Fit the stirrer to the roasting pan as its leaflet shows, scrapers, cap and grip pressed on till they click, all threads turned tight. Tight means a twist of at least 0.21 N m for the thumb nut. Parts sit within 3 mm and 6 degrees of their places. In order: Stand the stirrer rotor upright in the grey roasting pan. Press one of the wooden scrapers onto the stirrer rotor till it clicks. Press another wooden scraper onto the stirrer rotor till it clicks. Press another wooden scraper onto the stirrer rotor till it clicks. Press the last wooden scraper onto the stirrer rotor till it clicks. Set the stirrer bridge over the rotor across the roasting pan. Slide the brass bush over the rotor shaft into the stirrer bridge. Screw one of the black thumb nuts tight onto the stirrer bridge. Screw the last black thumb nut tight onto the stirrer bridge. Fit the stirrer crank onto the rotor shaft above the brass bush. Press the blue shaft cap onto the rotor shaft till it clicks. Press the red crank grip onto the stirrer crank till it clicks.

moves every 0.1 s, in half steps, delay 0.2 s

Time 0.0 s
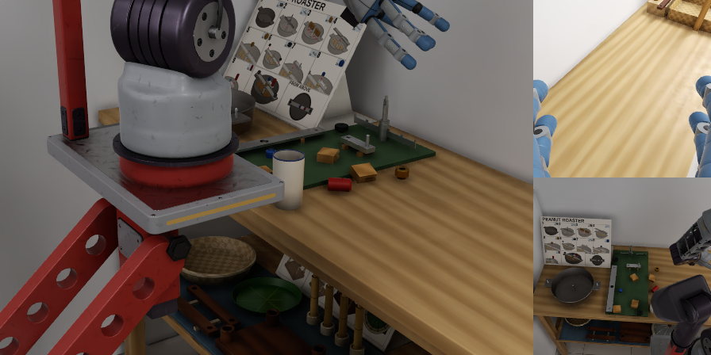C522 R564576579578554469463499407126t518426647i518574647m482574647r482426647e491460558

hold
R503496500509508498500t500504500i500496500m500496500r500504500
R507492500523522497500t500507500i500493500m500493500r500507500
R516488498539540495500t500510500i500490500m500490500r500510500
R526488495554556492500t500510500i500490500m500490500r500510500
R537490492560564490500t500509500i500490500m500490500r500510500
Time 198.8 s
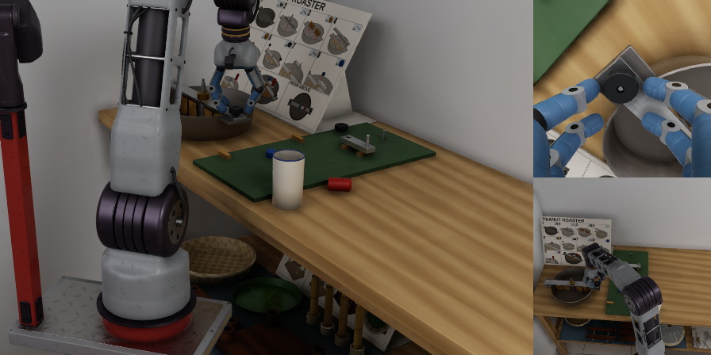C522 R485641695500600507400500491037t518473647i518527647m482527646r482474646e459550603

R487500492500388500500
R490500490500394500500
R495500494499434498500
R498500497499476498500
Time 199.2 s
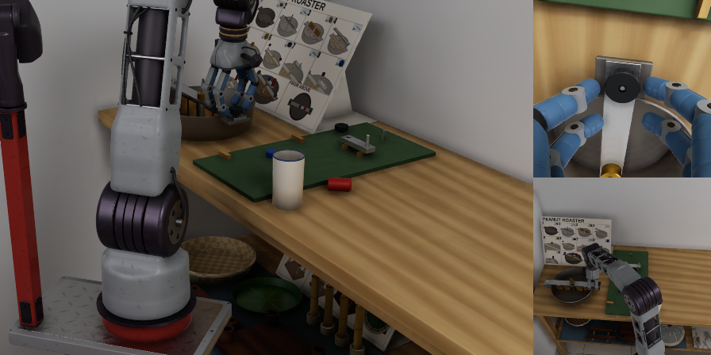C522 R482641693494600504440500420037t518473647i518527647m482527646r482474646e459550603

hold
R500500500
Rt500502499i500498500m500499500r500501500
R498498501501502502500t500506499i500495500m500496500r500504500
R497498500t500505500
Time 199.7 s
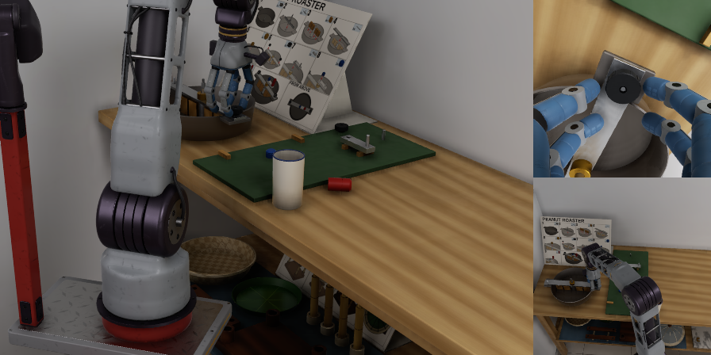C522 R482641693494600503449500414036t518474647i518526647m482526646r482474646e459550603

Rt500504500i500495500m500496500r500504500
R500500500500508500500t500504500i500495500m500496500r500504500
R505500504500548500500i500499500m500496500r500504500
R509500508500590503500t500501500i500498499m500499500r500500501
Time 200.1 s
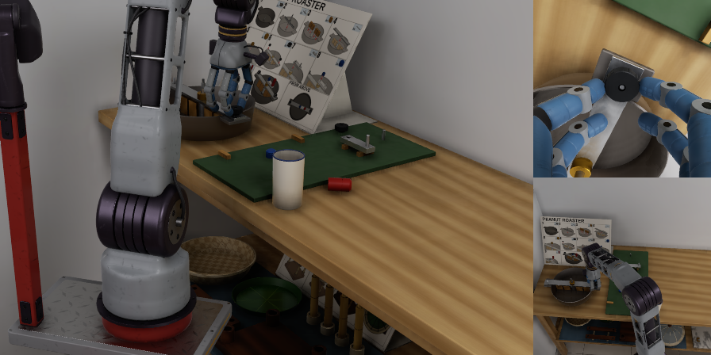C522 R481640693494600504446500416027t518479647i518522647m482522646r482479646e459550603

R513500508500610503500t500513495i500481493m500483494r500516494
R515502506500614500500t501525489i500465483m500468484r500532484
R515500504500614500500t501530484i500460477m500464479r500536478
R514500499501614502500t501527486i500464480m500480488r500520488
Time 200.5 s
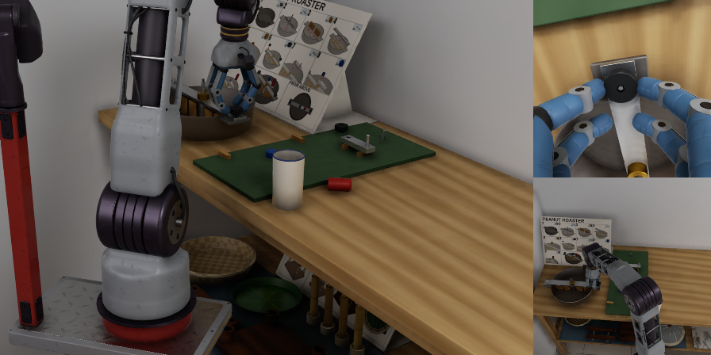C522 R484641694498600507403500476023t518480646i518519646m482506641r482494641e459550603

R514500495501616502500t500525489i500467484m500484492r500516492
R513500490500616503500t500523491i500471487m500487494r500513494
R510500487500614503500t500521492i500472488m500488495r500512495
R508500487498614501500t500520492i500474489m500490496r500510496
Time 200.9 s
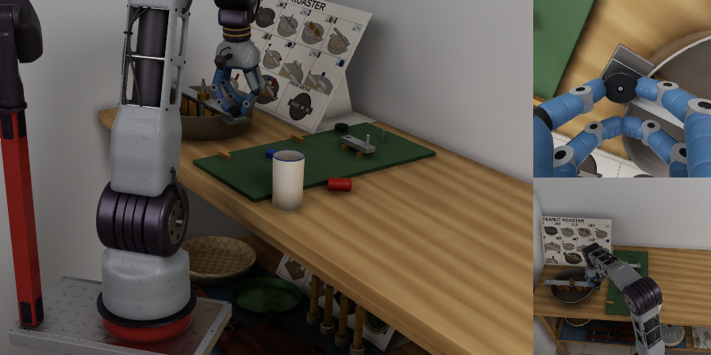C522 R488641694504600506419499559023t518480646i518519646m482505641r482495641e460550603

R504500485500616500500t500518493i500476490m500492496r500508496
R499500483501616502500t500516494i500479492m500495498r500506498
R495500484501614502500t501515495i500481493m500497499r500504499
R494502485500614503500t501514496i500482494m500498499r500502499
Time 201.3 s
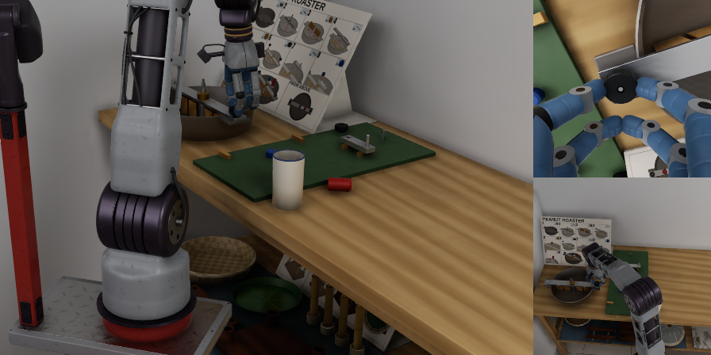C522 R490641690507600501492500600023t518480646i518519646m482506642r482494642e459550603

R490502487500614503500t501513496i500484494m500499499r500501499
R486500488501614502500t501511496i500486495m500501500r500499500
R484502492501614502500t501510497i500488496m500502501r500498501
R482502493501614502500t501509497i500489496m500503501r500497501
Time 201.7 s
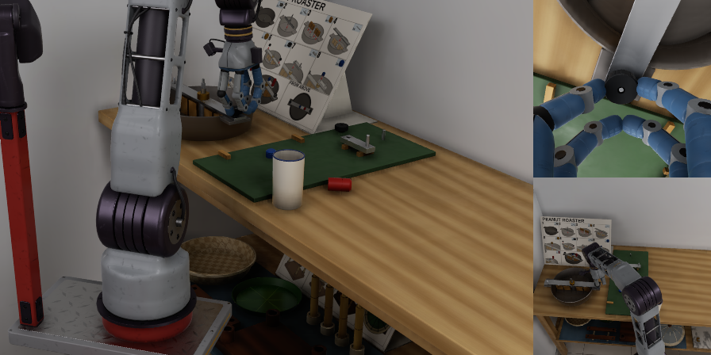C522 R488641687505600495570500571024t518480647i518520647m482507642r482493642e459550603

R482502499501616502500m500503501r500497501
R481502502500616503500t500508498i500488497
R482500506500614503500i500487496m500501500r500499500
R483500508501614502500t500509497i500485495m500498499r500502499
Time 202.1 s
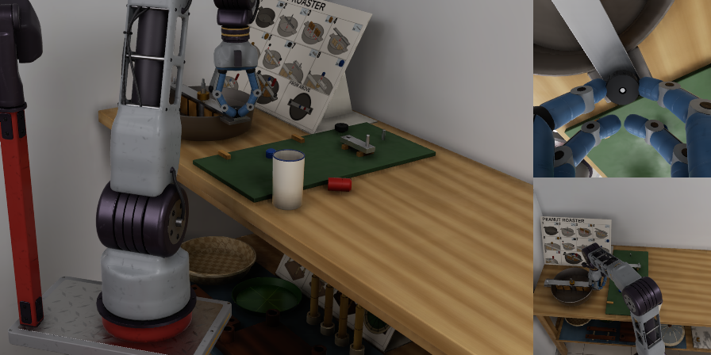C522 R485641686499600493600500492024t518481647i518521647m482510643r482490643e459550603

R486502511501614502500m500498500r500502500
R488502514501614502500t501508497i500486496m500499500r500501500
R491502514501614502500t501507498m500501501r500499501
R494500515501606502500t501506498i500488497m500503501r500497501
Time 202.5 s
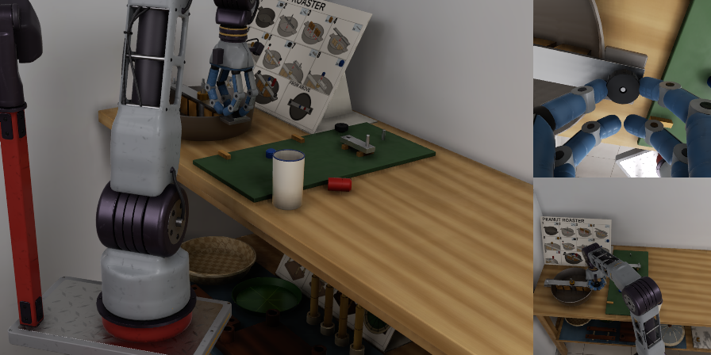C522 R482641688494600496559500419024t518481647i518521647m482509643r482491643e459550603

R497500510501566502500t500505498i500490497m500504501r500496501
R498502504500524500500t500505498i500491498m500504501r500496501
Rt500504498i500492498m500504501r500496501
Rt500506498i500489497m500501500r500499500
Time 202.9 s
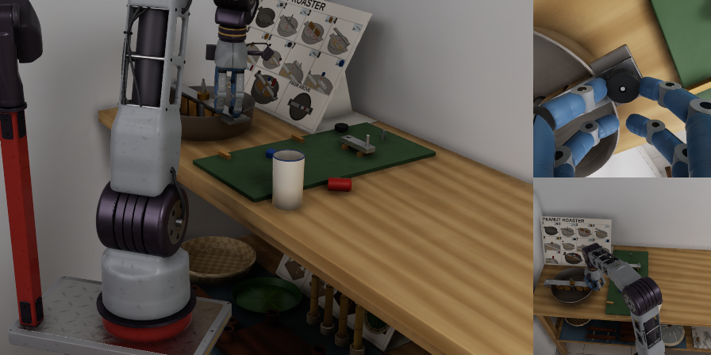C522 R481641690493600499511500401025t518480647i518521647m482512644r482488644e459550603

R500500500501498502500i500490498m500498500r500502500
R500500500501492502500t500502500i500497500m500498500r500502500
R500502497500478500500t500499500i500501500m500499500r500501500
R502502493499442498500m500502500r500498500
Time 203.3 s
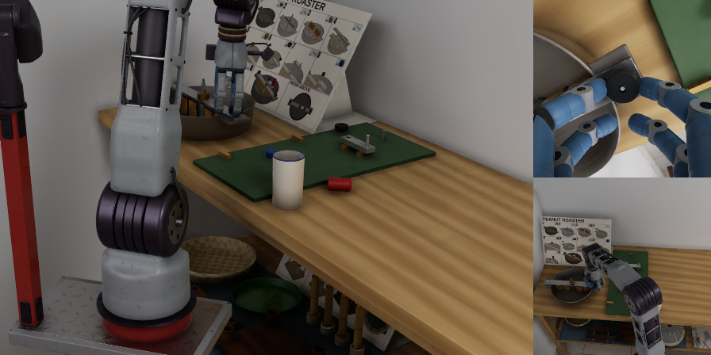C522 R481641690493600499514500401025t518480647i518522647m482512644r482488644e459550603

R504502489499406498500t500499500i500501500
R509500488500390500500t500499500m500503500r500497500
R512500489500388500500t500497500i500502499m500504500r500496500
R513500490499388498500t500494500i500505499m500509501r500491501
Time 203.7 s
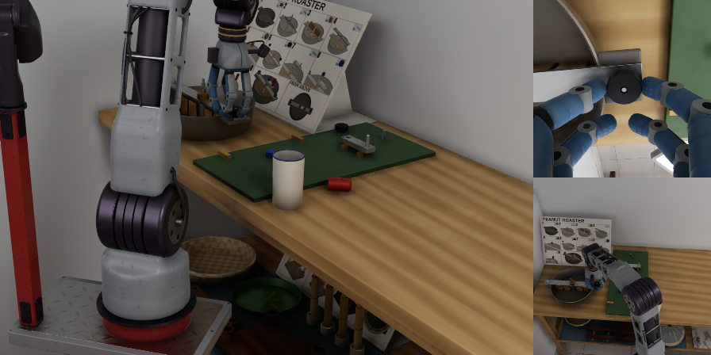C522 R482641687494600495568500427029t518479647i518524648m482514644r482486644e459550603

R514500495499386498500m500510502r500490502
R514500499499386498500i500502500m500508502
R516500501500388500500i500499500m500505501r500495501
R515500504500388500500
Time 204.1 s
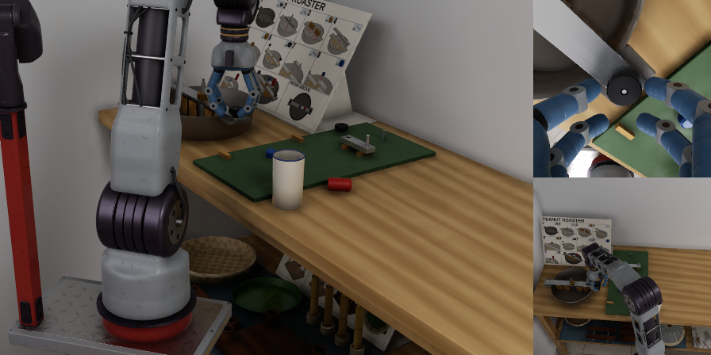C522 R485641686499600493600500492038t518474647i518528647m482522646r482478646e459550603

R515500506500388497500m500502500
R510500510500386497500r500499500
R510498513500386500500
R508500514499388498500
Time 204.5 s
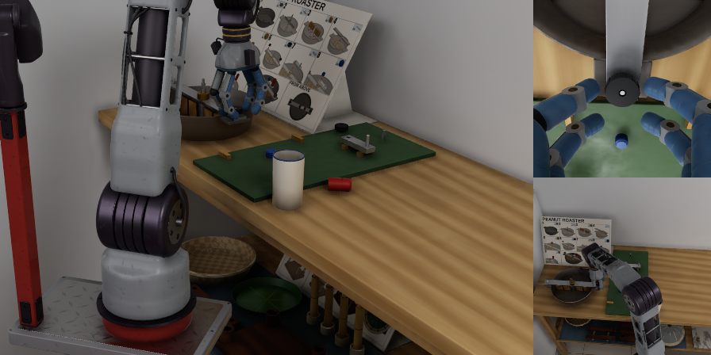C522 R488641687505600495571500570038t518473647i518527647m482526646r482474646e459550603

R504500515499388498500
R499500516499388498500
R496500515500388500500
R492500513500388500500
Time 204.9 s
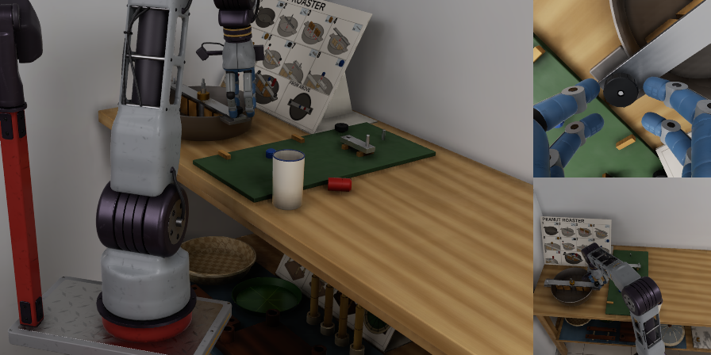C522 R489641691507600501484500599038t518473647i518527647m482526646r482474646e459550603

R491500512500388497500
R490500510500386497500
R486500508500386500500
R486500505500388500500
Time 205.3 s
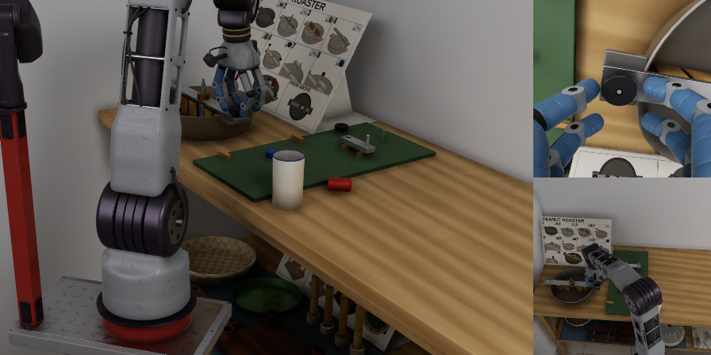C522 R487641694504600506415500552038t518473647i518527647m482526646r482474646e459550603

R486500501499388498500
R485500496499388498500
R485500496499388498500
R487500492500386500500
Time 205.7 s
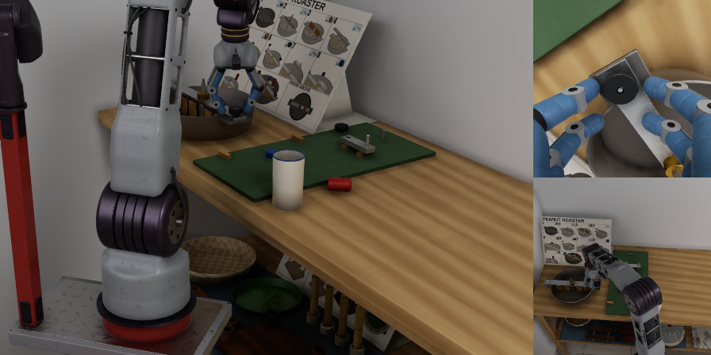C522 R484641694498600506404500470038t518473647i518527647m482526646r482474646e459550603

R488500491500394500500
R494500492500434500500
hold
hold
